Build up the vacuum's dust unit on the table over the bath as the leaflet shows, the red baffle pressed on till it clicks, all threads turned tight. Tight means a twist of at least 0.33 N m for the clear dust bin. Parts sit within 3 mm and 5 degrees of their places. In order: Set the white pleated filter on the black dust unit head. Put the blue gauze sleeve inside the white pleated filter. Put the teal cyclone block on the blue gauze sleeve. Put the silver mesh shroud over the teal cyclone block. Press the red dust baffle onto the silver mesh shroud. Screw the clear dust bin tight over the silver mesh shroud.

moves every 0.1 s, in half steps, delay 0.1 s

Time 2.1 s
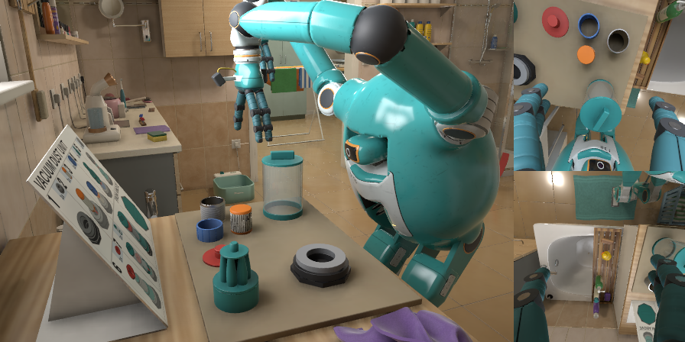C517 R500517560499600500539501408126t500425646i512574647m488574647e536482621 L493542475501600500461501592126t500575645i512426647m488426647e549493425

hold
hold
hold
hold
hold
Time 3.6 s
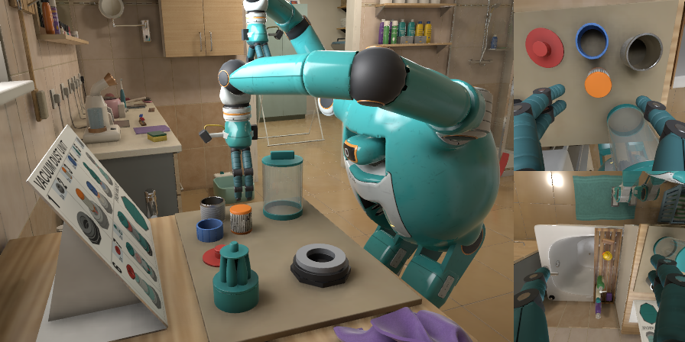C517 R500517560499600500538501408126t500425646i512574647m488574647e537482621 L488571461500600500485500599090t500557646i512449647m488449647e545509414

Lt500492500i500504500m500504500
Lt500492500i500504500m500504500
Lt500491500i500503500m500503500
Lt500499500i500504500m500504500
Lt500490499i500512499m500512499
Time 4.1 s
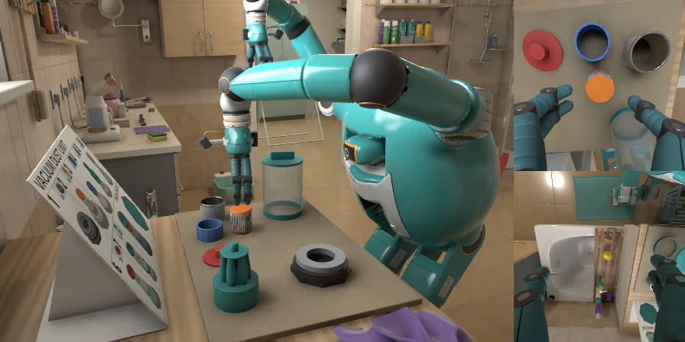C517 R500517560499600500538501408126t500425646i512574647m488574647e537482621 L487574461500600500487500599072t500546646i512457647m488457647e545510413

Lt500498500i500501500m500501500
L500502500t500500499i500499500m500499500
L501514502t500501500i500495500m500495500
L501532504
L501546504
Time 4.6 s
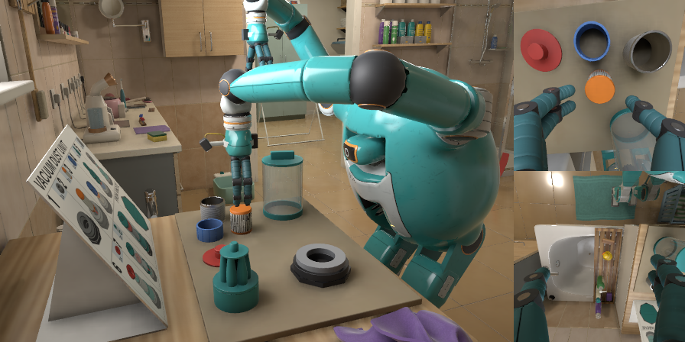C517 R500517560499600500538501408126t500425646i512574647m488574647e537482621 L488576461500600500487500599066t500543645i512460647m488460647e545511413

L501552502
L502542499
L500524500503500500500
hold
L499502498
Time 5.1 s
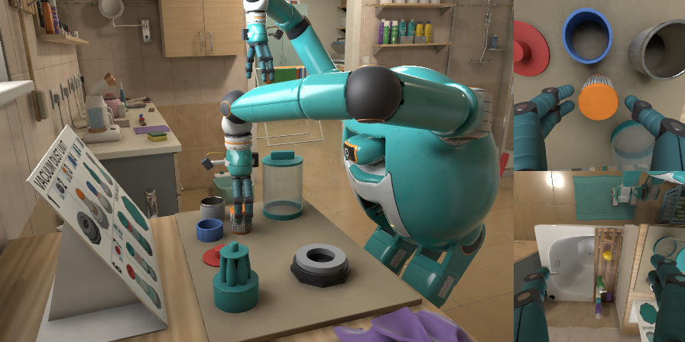C517 R500517560499600500538501408126t500425646i512574647m488574647e537482621 L488586462500600501487499599066t500542646i512459647m488459647e544516413

hold
L500500500
Lt500497500i500503500m500503500
Lt500495500i500505500m500505500
Lt500495500i500505500m500505500
Lt500495500i500505500m500505500
Lt500495500i500505500m500505500
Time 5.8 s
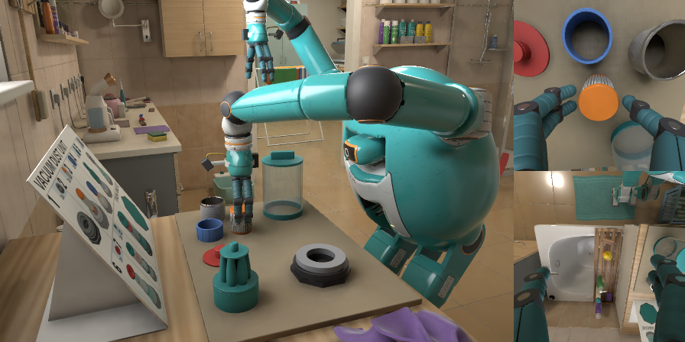C517 R500517560499600500538501408126t500425646i512574647m488574647e537482621 L488586462500600501487499599060t500539646i512462647m488462647e544516413

Lt500495500i500505500m500505500
Lt500495500i500505500m500505500
Lt500495500i500505500m500505500
Lt500495500i500505500m500505500
Lt500499500i500501500m500501500
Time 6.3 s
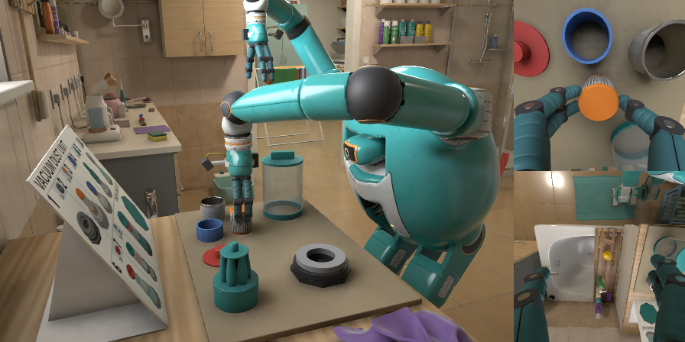C517 R500517560499600500538501408126t500425646i512574647m488574647e537482621 L488586461500600501487499599045t500531646i512470647m488470647e544516413

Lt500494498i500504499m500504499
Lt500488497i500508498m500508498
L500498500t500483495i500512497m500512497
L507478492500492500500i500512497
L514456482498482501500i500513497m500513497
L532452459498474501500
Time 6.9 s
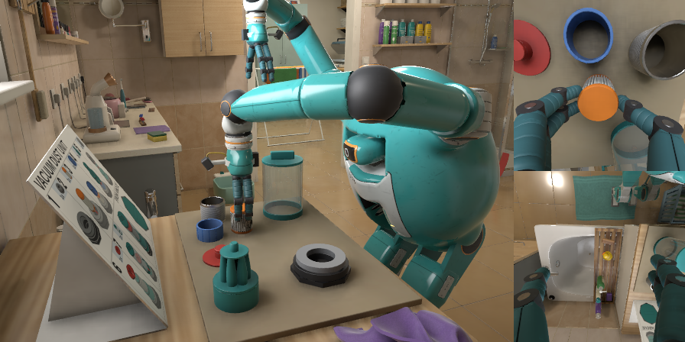C517 R500517560499600500538501408126t500425646i512574647m488574647e537482621 L488584461500600501484499599042t500529645i512470647m488471646e545515412

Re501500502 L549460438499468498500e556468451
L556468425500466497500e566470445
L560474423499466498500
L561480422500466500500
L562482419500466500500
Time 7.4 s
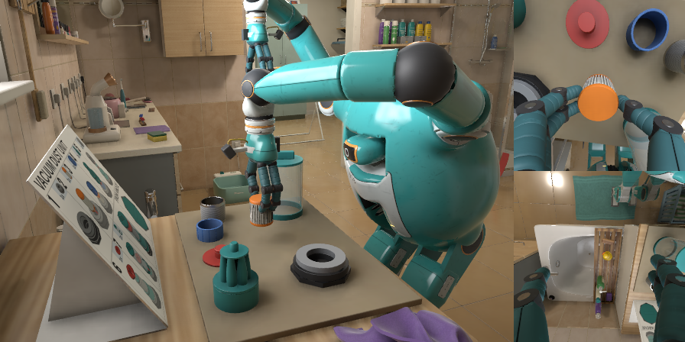C517 R500517560499600500538500408126t500425646i512574647m488574647e537482621 L501574445500600500457500590041t500529645i512470647m488471646e560508400

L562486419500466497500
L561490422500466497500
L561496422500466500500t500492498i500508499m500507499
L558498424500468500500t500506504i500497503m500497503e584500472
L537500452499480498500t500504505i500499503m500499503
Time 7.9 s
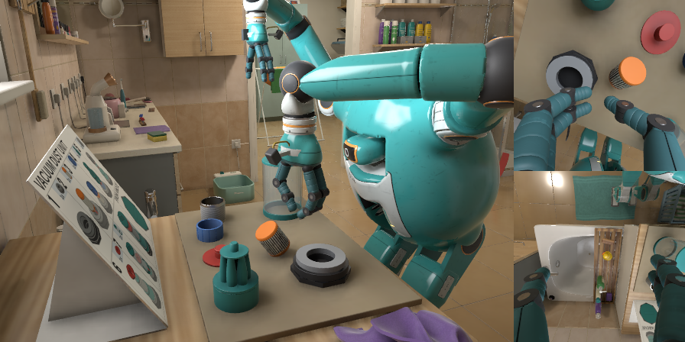C517 R500517560499600500538500408126t500425646i512574647m488574647e537482621 L516570426500600500433500574015t500515641i512482644m488483644e584508387

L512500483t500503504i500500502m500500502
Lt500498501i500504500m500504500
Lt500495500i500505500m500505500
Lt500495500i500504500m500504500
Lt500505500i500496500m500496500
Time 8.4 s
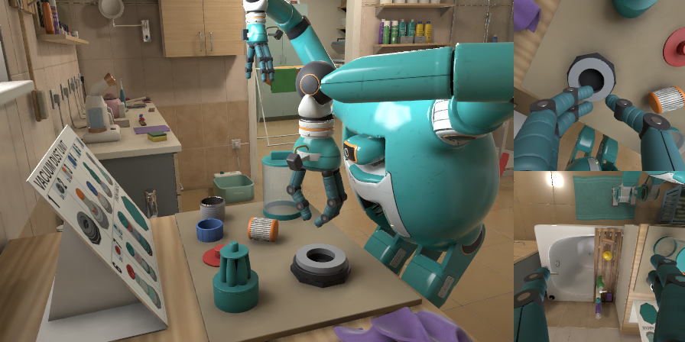C517 R500517560499600500538500408126t500425646i512574647m488574647e537482621 L523570417500600499424501565014t500516645i512485646m488485646e590507386

L500498500t500515500i500486500m500486500
L500494500t500523500i500478500m500478500
L500492500t500523500i500477500m500477500
L500492500t500515500
L500494500
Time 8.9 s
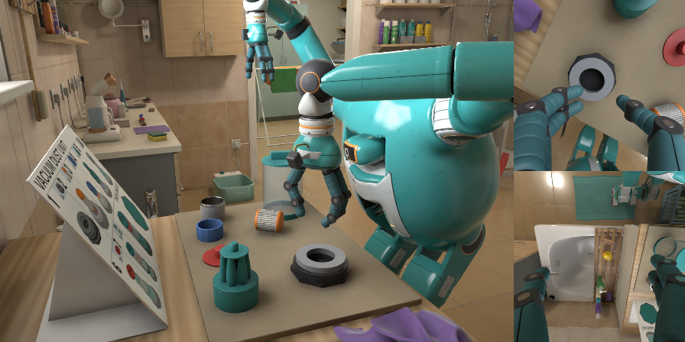C517 R500517560499600500538501408126t500425646i512574647m488574647e537482621 L523569417500600499424501565050t500534646i512467647m488468647e590507386

L500496500
hold
L500498500
hold
hold
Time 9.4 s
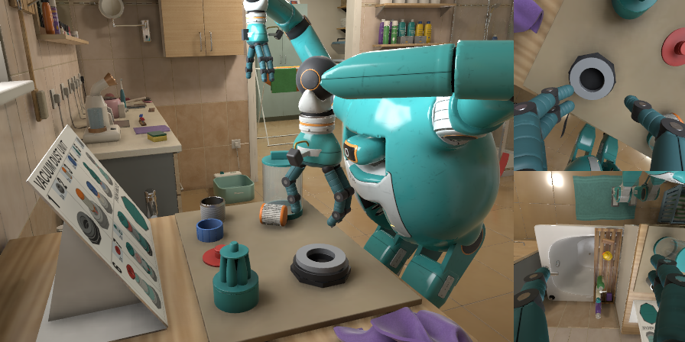C517 R500517560499600500538501408126t500425646i512574647m488574647e537482621 L523568417500600499424501566065t500542646i512459646m488459646e590507386

hold
hold
hold
hold
L486502525502500499500t500503500i500498500m500498500
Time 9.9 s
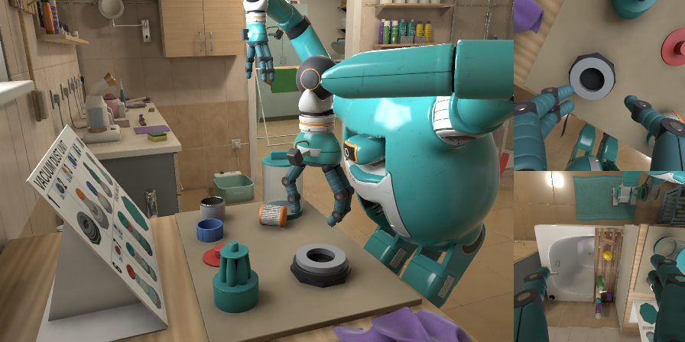C517 R500517560499600500538501408126t500425646i512574647m488574647e537482621 L523568417500600499424501566065t500542646i512459646m488459646e590507386

L471502552505500496500t500507500i500493500m500493500
L460502573508500494500t500507500
L455504584508500494500
L453506588508500494500e417492542
L451506589508500494500
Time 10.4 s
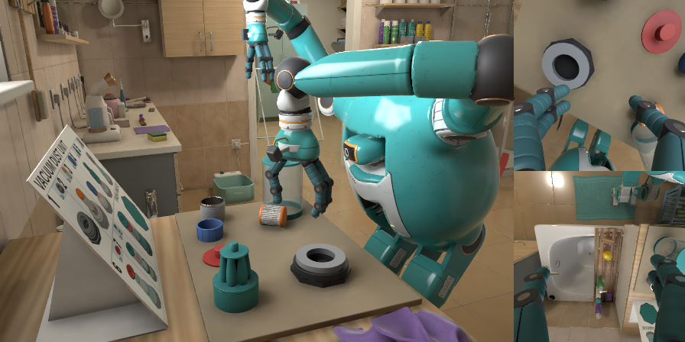C517 R500517560499600500538501408126t500425646i512574647m488574647e537482621 L515569432504600504425500566078t500548646i512453646m488453646e577507390

L451504589508500494500
L451508589510500493500
L451508589510500493500
L453508585508500494500
L466508568506500495500
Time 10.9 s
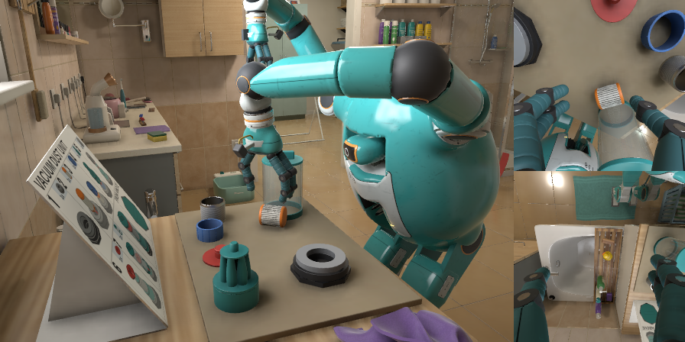C517 R500517560499600500538501408126t500425646i512574647m488574647e537482621 L502571456511599512425501566079t500549646i512453646m488453646e555508404

L476506545
L487502522503500500500
hold
hold
hold
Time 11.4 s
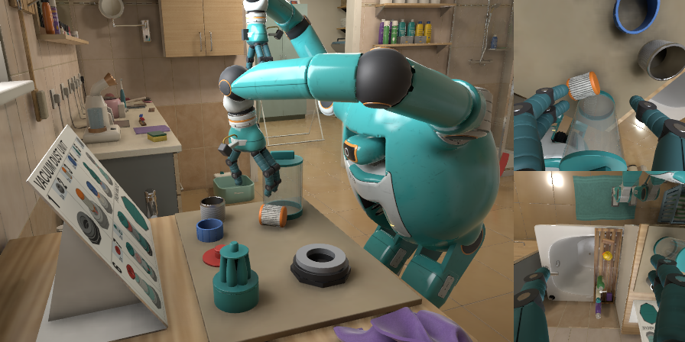C517 R500517560499600500538501408126t500425646i512574647m488574647e537482621 L496572467513598515425500566079t500549646i512453646m488453646e547510412

L516506495500490500500e515494486
L533512490502480499500e526492471
Re501498502 L542524486503472500500e534496462
L542540489502466499500
L530552497502464499500
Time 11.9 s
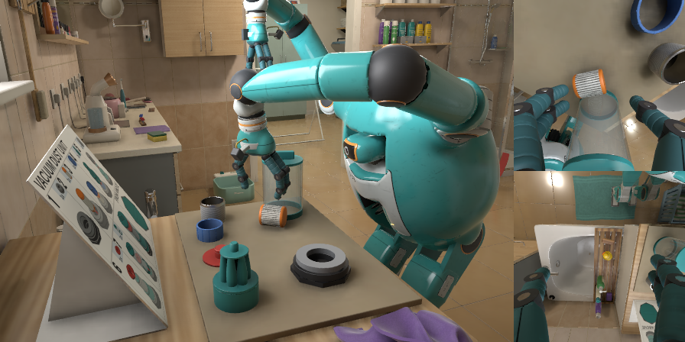C517 R500517560499600500538500408126t500425646i512574647m488574647e537481622 L501574465511598517417500555079t500549646i512453646m488453646e552509407

L518556507502466499500
L508554511502476499500
L504544509502488499500
L502532506
L501518504
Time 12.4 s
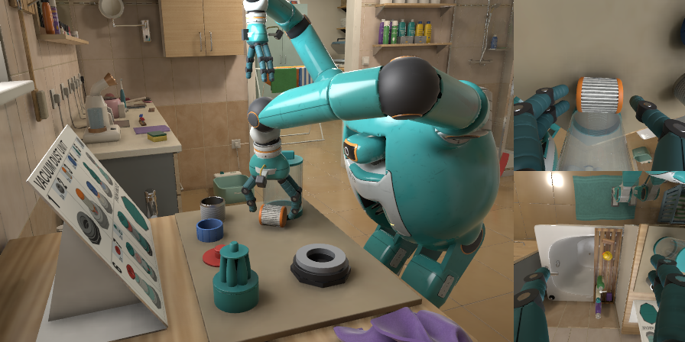C517 R500517560499600500538501408126t500425646i512574647m488574647e537481622 L506588466507598521406500533079t500549646i512452646m488453646e554514403

L501508502
L500502500
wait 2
L500500500t500495500i500505500m500505500
Lt500494500
Li500505500m500506500
